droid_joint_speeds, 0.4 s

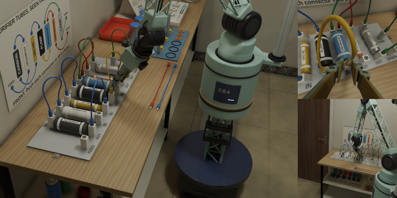R joints 40 35 136 -90 30 161, 358 -504 98, -22 -48 -85, -91 41 0, 27. Torso joints 155. Base. Camera 1765 -29 1075, -79 -18 -59, -26 96 5

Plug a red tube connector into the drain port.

[-0.03, -0.02, 0.00, 0.08, 0.02, -0.06, 0.87, 0.000, 0.000, 0.000, 0.000]
